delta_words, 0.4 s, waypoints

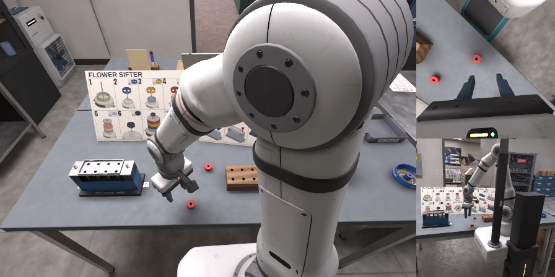R -98 580 309, -1 100 0, -67 0 -74, 48. Base. Camera 684, 0 73 68, 100 0 0

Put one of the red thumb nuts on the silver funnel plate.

R right 39 down 41 near 2 cw 9 B500500500
